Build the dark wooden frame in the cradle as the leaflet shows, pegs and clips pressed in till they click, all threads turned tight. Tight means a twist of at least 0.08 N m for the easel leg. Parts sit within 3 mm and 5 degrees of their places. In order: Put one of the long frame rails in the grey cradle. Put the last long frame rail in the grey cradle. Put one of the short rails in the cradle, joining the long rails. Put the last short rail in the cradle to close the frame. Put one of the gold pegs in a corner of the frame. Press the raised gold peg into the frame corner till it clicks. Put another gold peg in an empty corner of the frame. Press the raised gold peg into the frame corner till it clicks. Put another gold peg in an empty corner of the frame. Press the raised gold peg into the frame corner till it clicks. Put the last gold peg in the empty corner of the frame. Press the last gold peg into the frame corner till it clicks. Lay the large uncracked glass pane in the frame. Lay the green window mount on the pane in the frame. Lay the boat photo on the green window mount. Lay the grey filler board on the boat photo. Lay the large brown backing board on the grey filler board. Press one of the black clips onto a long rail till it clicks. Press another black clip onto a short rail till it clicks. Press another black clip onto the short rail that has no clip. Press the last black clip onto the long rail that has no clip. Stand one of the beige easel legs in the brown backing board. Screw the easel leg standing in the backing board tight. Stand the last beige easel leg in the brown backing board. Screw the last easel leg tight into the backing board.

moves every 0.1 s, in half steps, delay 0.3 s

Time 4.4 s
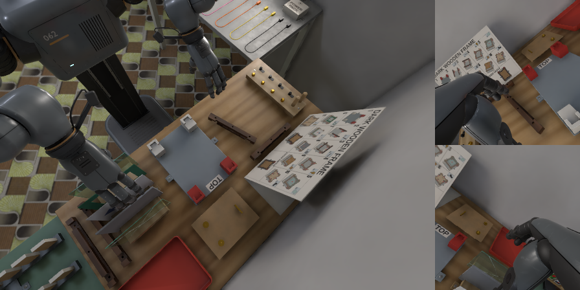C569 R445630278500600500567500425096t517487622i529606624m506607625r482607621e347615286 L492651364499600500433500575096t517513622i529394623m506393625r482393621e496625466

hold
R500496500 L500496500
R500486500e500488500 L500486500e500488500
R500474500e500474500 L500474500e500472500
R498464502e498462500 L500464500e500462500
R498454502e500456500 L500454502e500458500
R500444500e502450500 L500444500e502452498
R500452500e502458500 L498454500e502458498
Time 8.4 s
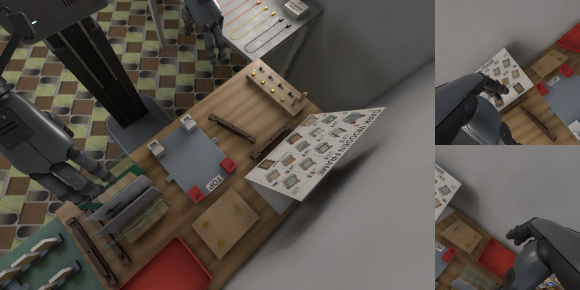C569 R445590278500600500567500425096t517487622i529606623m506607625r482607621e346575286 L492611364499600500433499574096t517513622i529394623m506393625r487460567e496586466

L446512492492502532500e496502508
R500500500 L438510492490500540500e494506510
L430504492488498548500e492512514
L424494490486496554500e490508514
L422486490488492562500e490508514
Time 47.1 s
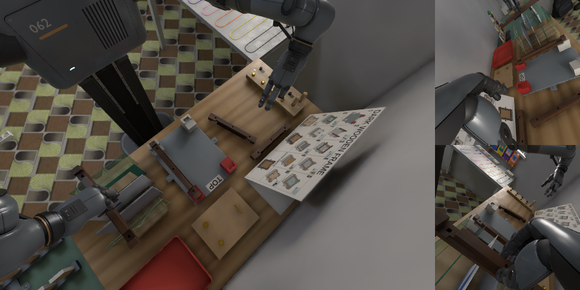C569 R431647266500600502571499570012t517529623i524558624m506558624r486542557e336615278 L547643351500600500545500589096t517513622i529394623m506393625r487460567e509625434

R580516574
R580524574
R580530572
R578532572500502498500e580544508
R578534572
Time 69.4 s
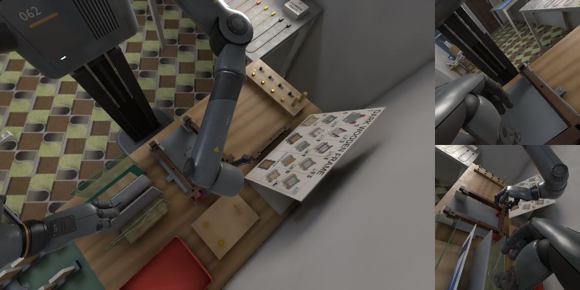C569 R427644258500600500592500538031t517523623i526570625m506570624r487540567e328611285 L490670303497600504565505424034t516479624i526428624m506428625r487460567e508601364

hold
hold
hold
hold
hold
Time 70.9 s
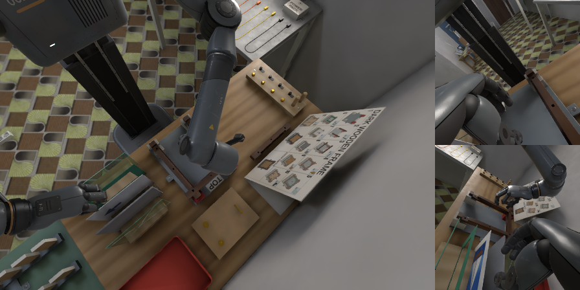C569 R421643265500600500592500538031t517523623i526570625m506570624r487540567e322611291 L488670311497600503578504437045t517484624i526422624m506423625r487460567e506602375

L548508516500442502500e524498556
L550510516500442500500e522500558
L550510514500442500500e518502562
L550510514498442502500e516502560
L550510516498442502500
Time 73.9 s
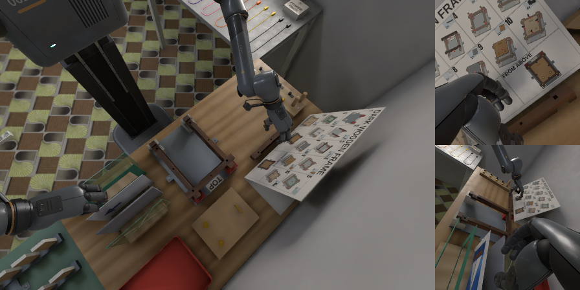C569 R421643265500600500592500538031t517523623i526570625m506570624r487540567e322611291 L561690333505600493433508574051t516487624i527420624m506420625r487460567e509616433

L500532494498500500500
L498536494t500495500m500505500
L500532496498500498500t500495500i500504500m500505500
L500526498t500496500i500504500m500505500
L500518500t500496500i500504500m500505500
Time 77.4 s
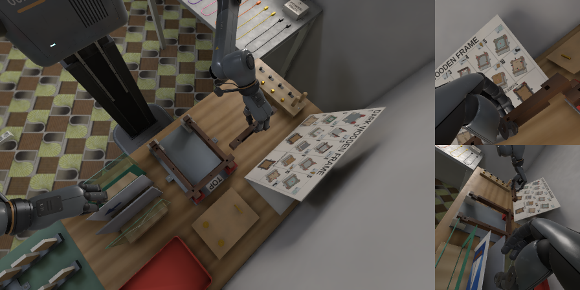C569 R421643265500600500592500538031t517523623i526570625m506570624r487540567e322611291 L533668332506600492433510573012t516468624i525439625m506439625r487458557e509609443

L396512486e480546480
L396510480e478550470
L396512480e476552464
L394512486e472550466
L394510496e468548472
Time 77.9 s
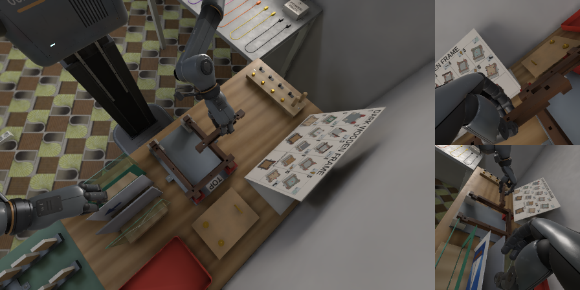C569 R421643265500600500592500538031t517523623i526570625m506570624r487540567e322611291 L505671330506600492432510573012t516468624i525439625m506439625r487458557e504619441

L394510510500502500500e464544480
L398510518e464538488
L408514520e464534490
L424518518500500500500e466528492
L454526512e478518498
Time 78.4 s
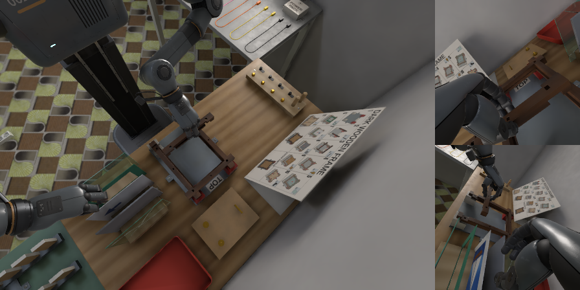C569 R421643265500600500592500538031t517523623i526570625m506570624r487540567e322611291 L476674328506600492433510573012t516468624i525439625m506439625r487458557e495633433

L482530504e490506502
L498522500
hold
hold
hold
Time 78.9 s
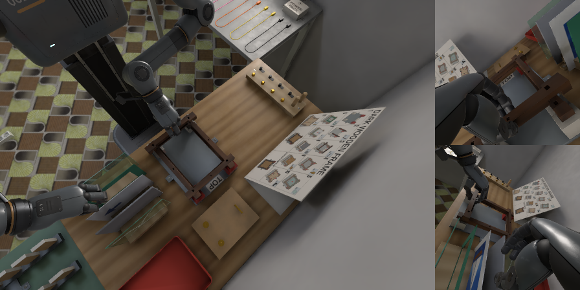C569 R421643265500600500592500538031t517523623i526570625m506570624r487540567e322611291 L463680331506600492432510573012t516468624i525439625m506439625r487458557e488639431

L502502502
L502506502
L502510502500500498500
L502510504
L500510504498500496500
L500510502492500492500
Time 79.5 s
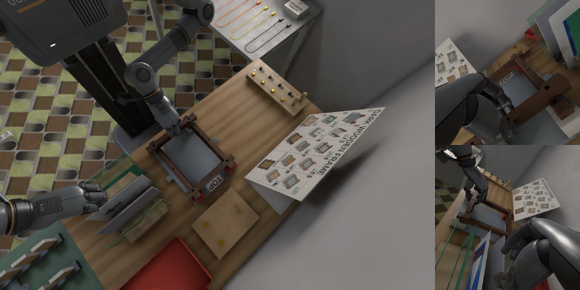C569 R421643265500600500592500538031t517523623i526570625m506570624r487540567e322611291 L463681331506600492433510573012t516468624i525439625m506439625r487458557e488639432

L498512500486500488500
L498508500488500490500
L498504500
hold
hold
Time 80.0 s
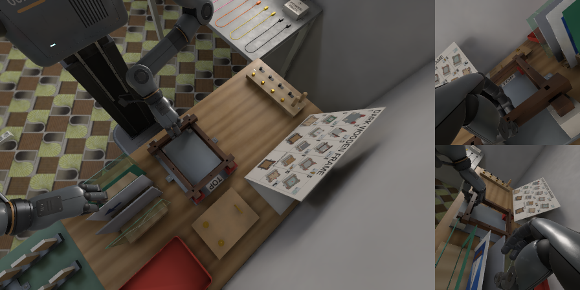C569 R421643265500600500592500538031t517523623i526570625m506570624r487540567e322611291 L463684332513598486433519572012t516468624i525439625m506439625r487458557e487639433

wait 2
L500502500
L502504502
L504502504
L504502504
L506500504
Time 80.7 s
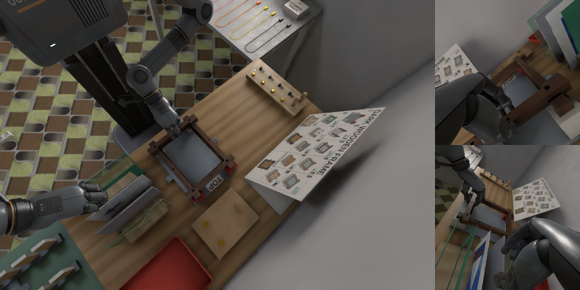C569 R421643265500600500592500538031t517523623i526570625m506570624r487540567e322611291 L463684332514598484434521572012t516468624i525439625m506439625r487458557e487639434

L504502502
L500504500
L496504498
L492502498
L492502502
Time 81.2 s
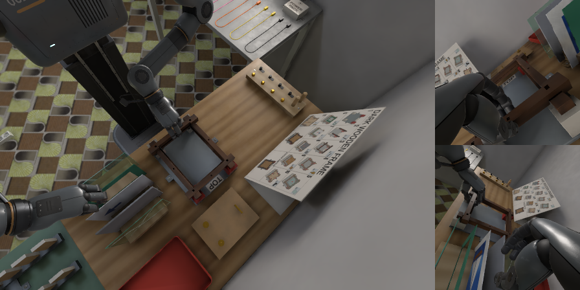C569 R421643265500600500592500538031t517523623i526570625m506570624r487540567e322611291 L464685332514598484434521572012t516468624i525439625m506439625r487458557e487639435

L494502506
L500502506504500504500
L504504502510500508500t505475490m500514493r500499499
L506504498514500512500
L506502496514500512500
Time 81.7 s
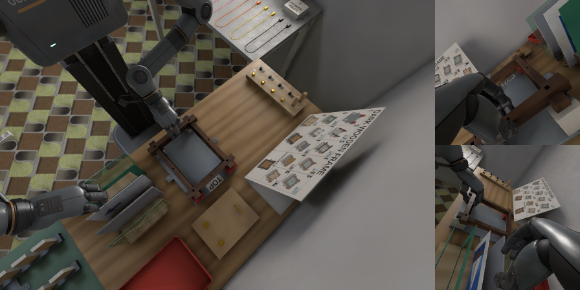C569 R421643265500600500592500538031t517523623i526570625m506570624r487540567e322611291 L463685332514598484434521572012t516468623i525439625m506439625r487458557e486639434

L504500496510500508500
hold
hold
hold
L500502500
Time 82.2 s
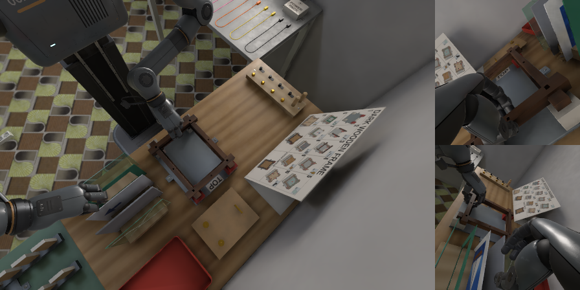C569 R421643265500600500592500538031t517523623i526570625m506570624r487540567e322611291 L463686332505600495433507574012t517468623i525439625m506440624r486457556e487639432

L500504498
L500506498
L500506500
hold
L500502500
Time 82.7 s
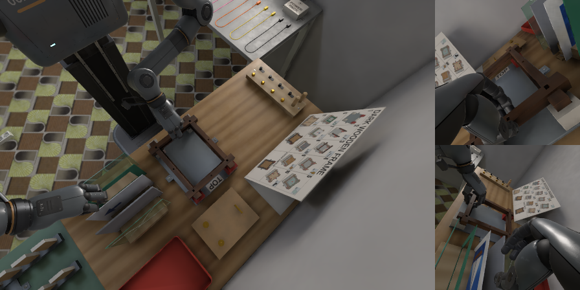C569 R421643265500600500592500538031t517523623i526570625m506570624r487540567e322611291 L463687332505600495433507574012t517468623i525439624m506440624r486457556e487640432

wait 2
Lt503477492i499512496m500512495
L500504500t501489497i500505498m500506498
Lt500501500i500499500m500499500
L500500502
L500494502t500501500i500498500m500498500
L500484500t500502500i500498500m500498500
L500472500t500503500i500496500m500496500
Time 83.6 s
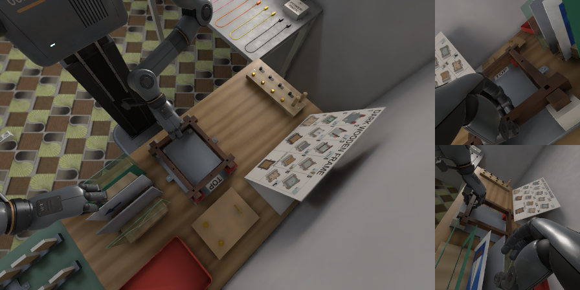C569 R421643265500600500592500538031t517523623i526570625m506570624r487540567e322611291 L463688332505600495433507574015t517470624i525438624m506438625r486457556e487640432

L500468500t500509500i501491500m500491500r500502504
L500478500t500507500r500503506
Lr500502508
hold
Lr500500504
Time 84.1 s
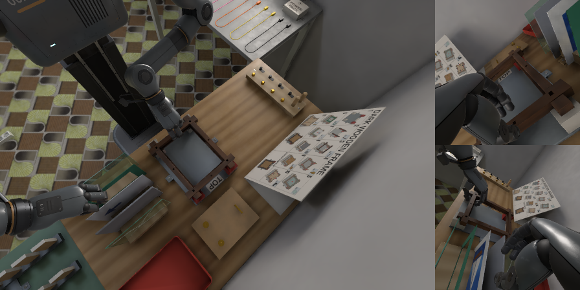C569 R421643265500600500592500538031t517523623i526570625m506570624r487540567e322611291 L463682332505600495433507574028t517476624i525431625m506432625r487458558e487640432

hold
Lt500504500i500495501m500504498
Lt500514501i501484502m500517487r500500501
Lt500526500i502475501m500526470
Lt500529498i502474498m500523461
Lt501522497i502482497m500511469
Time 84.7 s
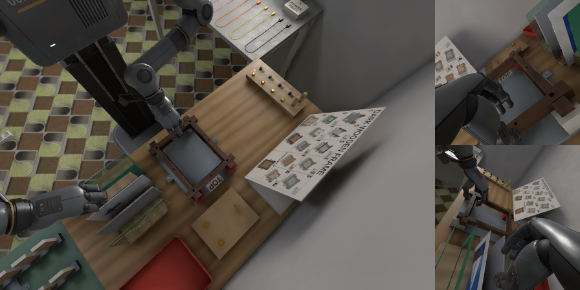C569 R421643265500600500592500538031t517523623i526570625m506570624r487540567e322611291 L463682332505600495433507574035t517479624i526427625m506429624r487460566e487640432

Lm500503480
hold
Lt500501500m500500495
hold
hold
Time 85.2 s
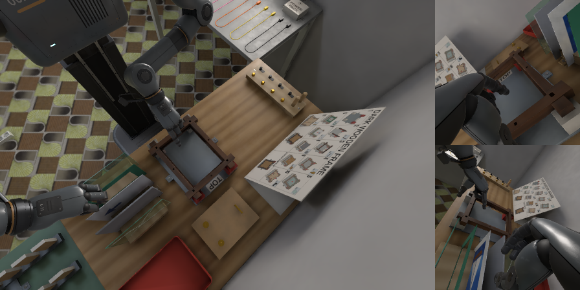C569 R421643265500600500592500538031t517523623i526570625m506570624r487540567e322611291 L463682332505600495433507574070t517512622i529395624m506456580r487460566e487640432

L500478500t500497501i500503501e508496496
L506458502500496500500t499492502i499508502e510496494
L532456508500482502500t500487501i499511501e506496500
L564464516500466502500t500489501i499512500
L584480524500454502500t500490497i499510496
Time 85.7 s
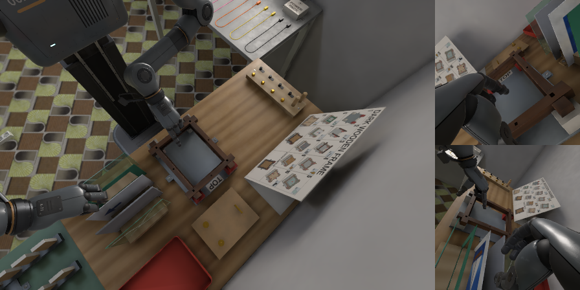C569 R421643265500600500592500538031t517523623i526570625m506570624r487540567e322611291 L463680332505600495433507574070t517512622i529395624m506456575r487460566e488639432

L594498528502448500500t500490491i499511490
L598506528502448500500t500488485i499512484e496500510
L596506530502448500500t500489487i499511488e498500508
L594506536500448500500t500489491i499510493e494502510
L592508542500448500500t500489497i499510499e492502510
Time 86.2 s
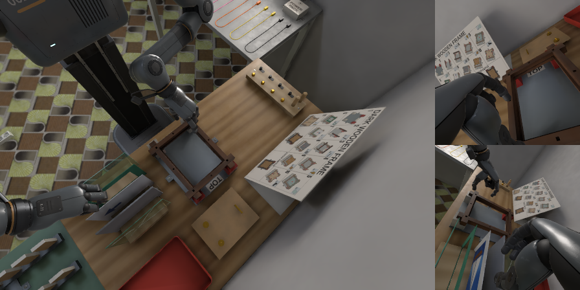C569 R421643265500600500592500538031t517523623i526570625m506570624r487540567e322611291 L480673337505600497412506548043t517495621i527414621m506456575r487460566e487639434

L590506546502448500500i500505500e492502508
L588506548502450500500t500497500i500505500e492502504
L590506548500450500500i500503500e496504500
L590506544500448500500t500500499e498506492
L590506542500448502500t500498500e502506482
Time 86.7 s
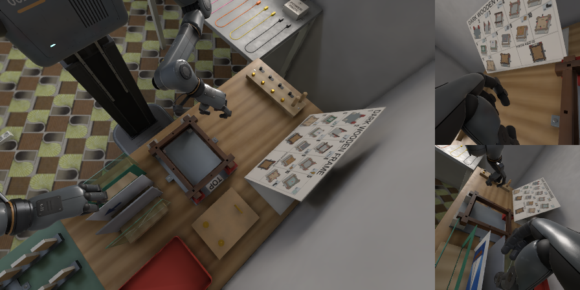C569 R421643265500600500592500538031t517523623i526570625m506570624r487540567e322611291 L506674348504600500400504501018t517478608i526430609m506456575r487460566e485639437

L592506540500448500500t500500499i500501500e506502476
L592506538500448500500t500497499i500505498m500500498r500500499e510502468
L592504536500450500500t500499500i500501500m500500499r500500501e514500462
L594504538500448500500t500498500i500502499r500500499e520496458
L594504538500448500500t500499501i500498501m500500501r500500501e524490454
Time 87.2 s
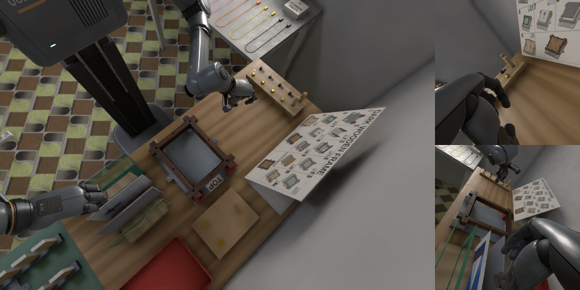C569 R421643265500600500592500538031t517523623i526570625m506570624r487540567e322611291 L531676360503600502411503454015t517476607i526433609m506456575r487460566e485640434

L594506538500450500500e530486450
L592506536500450498500e534480448
L592508538500450498500i500499500
L588512536500452500500
L568528528500462498500
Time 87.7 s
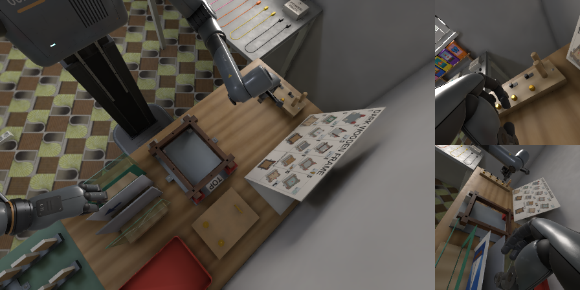C569 R421643265500600500592500538031t517523623i526570625m506570624r487540567e322611291 L556678371500600502443502418012t518474608i526435609m506456575r487460567e491638422

L544540518500476498500
L522540508500490498500
L508532502
L500518500
hold
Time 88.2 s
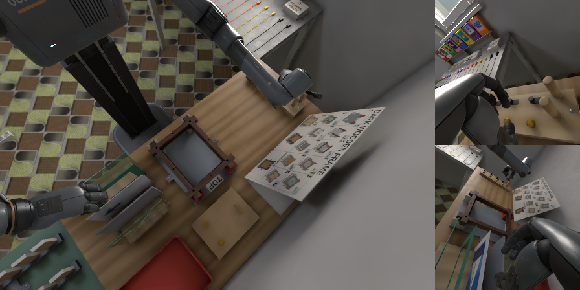C569 R421643265500600500592500538031t517523623i526570625m506570624r487540567e322611291 L576685379499600502479502402012t518474608i526434609m506456575r487460567e499631407

L500500500
hold
L500502500
L500514500502500500500
L502528498
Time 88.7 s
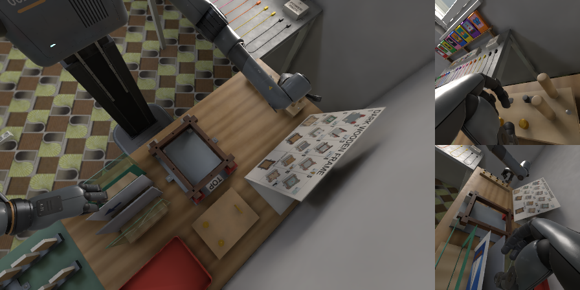C569 R421643265500600500592500538031t517523623i526570625m506570624r487540567e322611291 L577689380500600502480502402012t518474608i526434609m506456575r487460567e499631406

L504536496
L502536498500500498500
L502530500
L502524500502500498500
L502518500
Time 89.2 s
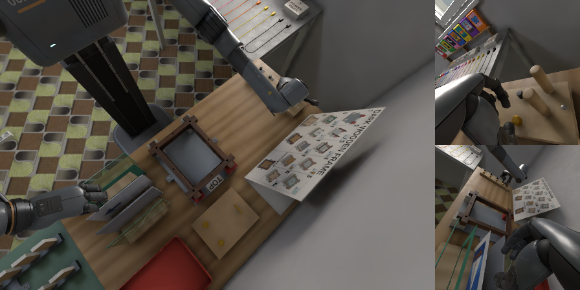C569 R421643265500600500592500538031t517523623i526570625m506570624r487540567e322611291 L577695379500600503480503402012t518474608i526434609m506456575r487460567e499630402

L500512500
L500506500
hold
hold
hold
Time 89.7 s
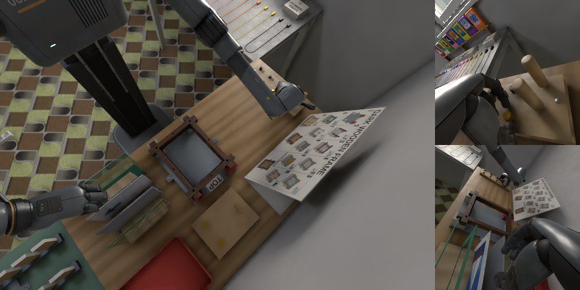C569 R421643265500600500592500538031t517523623i526570625m506570624r487540567e322611291 L578701379501600504480504402012t518473608i526434609m506456575r487460567e499629399

Lt500497500i500503500
Lt500495500i500505500
hold
Li500505500
Li500505500
Lt500503500i500505500
Lt500501499i500501498r500500499
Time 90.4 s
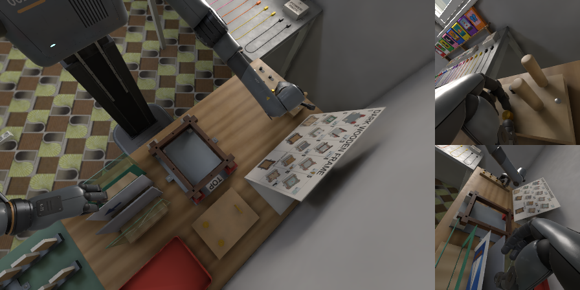C569 R421643265500600500592500538031t517523623i526570625m506570624r487540567e322611291 L578701379501600504480504402006t518469607i525439609m506456575r487460567e499629399

Lt501497498i500503497m500500497r500500497
Lt501492497i500505496
Lm500500497r500500497
Lt500492498i499507498m500500497r500500497
Lt501493498m500500497r500500497
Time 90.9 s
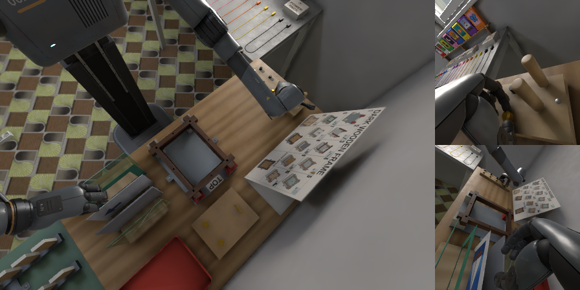C569 R421643265500600500592500538031t517523623i526570625m506570624r487540567e322611291 L578701379501600504481504402004t518470607i525442608m506456574r487460565e499630399

Lt501493498i499508497m500500497r500500497
Lt501492497m500500497r500500497
Lm500500497
L500498500t502492497m500500497r500499497
L500478498
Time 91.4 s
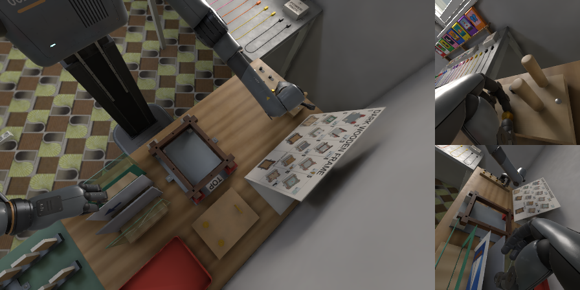C569 R421643265500600500592500538031t517523623i526570625m506570624r487540567e322611291 L578701379501600504480504402003t517468607i525442609m506456569r487460561e499629399

L496454496498502500500m500500497
L486434486498510500500m500499498r500499499
L472426470498522502500e496514546
L456440450500538502500e490516542
L442464432502550502500e482520536
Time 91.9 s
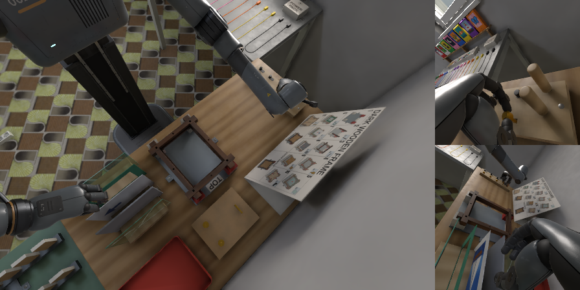C569 R421643265500600500592500538031t517523623i526570625m506570624r487540567e322611291 L577694379501600503479503402003t517468607i525442609m506456565r487459557e499630402

L436480426502556500500
L436482426500556500500
L436482426500556502500
L436482426500558502500
L436484426500558502500e498502514
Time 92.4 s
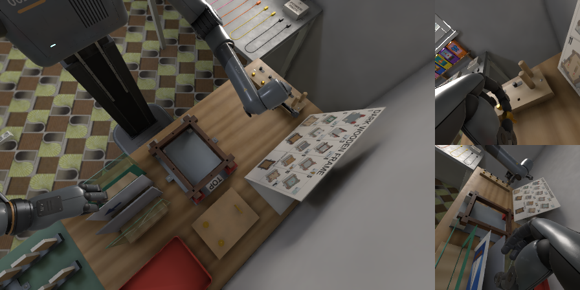C569 R421643265500600500592500538031t517523623i526570625m506570624r487540567e322611291 L564682362502600503441504419003t517468607i525442609m506455564r487458557e495636412

L436484426500556500500e502498508
L436482424500556500500e502498504
L436482426500556502500e504496500
L436482428500556502500e506494496
L436480426498556502500i500509495m500500499r500499499e508494492
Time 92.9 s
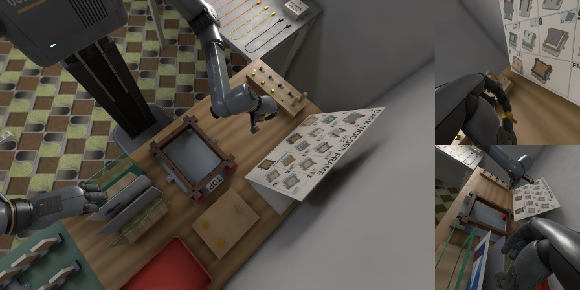C569 R421643265500600500592500538031t517523623i526570625m506570624r487540567e322611291 L546677342503600502408504462003t517468607i525442609m506455564r487458557e493637416

L438482426498556500500e508492488
L438484426500556500500e510492484
L436486426500556502500e510490480
L438496430500554502500
L454520446498542500500
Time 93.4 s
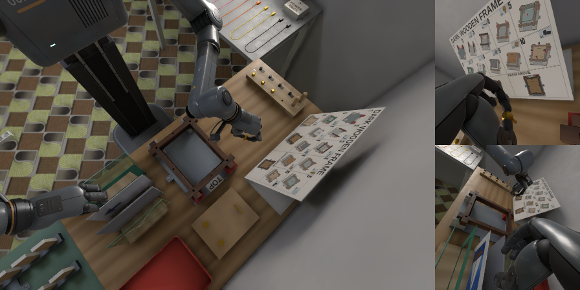C569 R421643265500600500592500538031t517523623i526570625m506570624r487540567e322611291 L529672321503600501401503515003t517468607i525442609m506455563r486457556e495636414

L474544466498526500500
L490548486500512502500
L498540496
L500522500
hold
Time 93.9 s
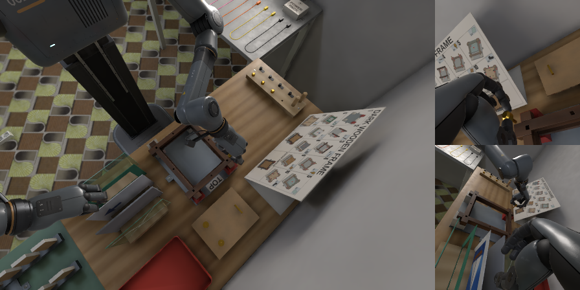C569 R421643265500600500592500538031t517523623i526570625m506570624r487540567e322611291 L517677306503600500414503550003t517468607i525442609m506455563r486457556e496635409

hold
hold
L500502502498500498500
L498506502498500496500
L496510502498500496500
L496512500496500496500
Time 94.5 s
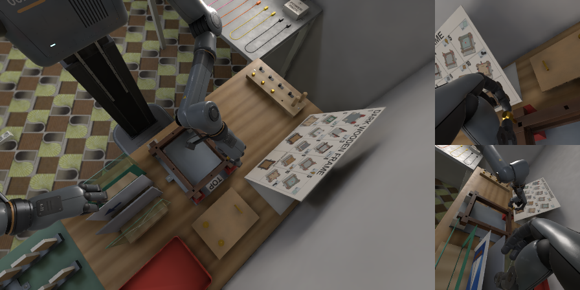C569 R421643265500600500592500538031t517523623i526570625m506570624r487540567e322611291 L516681306502600500414502551003t517468607i525442609m506455563r486457556e495636409

L498512500
L498510500500500498500
L500510500500500498500
L500510500
L500512502
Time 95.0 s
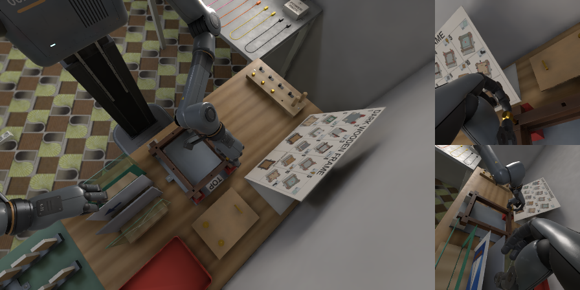C569 R421643265500600500592500538031t517523623i526570625m506570624r487540567e322611291 L516684306505600497414506550003t517468607i525442609m506455563r486457556e494637410

L500512502
L500516502
L500516500
hold
hold
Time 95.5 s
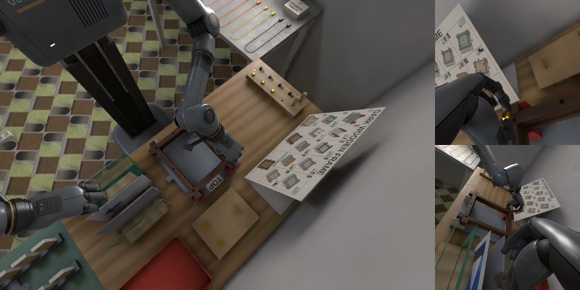C569 R421643265500600500592500538031t517523623i526570625m506570624r487540567e322611291 L516686306506600497414507550003t517468607i525442609m506455563r486457556e493637410

L500504502500498500500t502493498i499508495
L500502502500496500500t501497499i500504498
L500500500502498502500t500501500i500499500
L500496500502502504500e510494500
L500484502502502510500t500502500i500498500
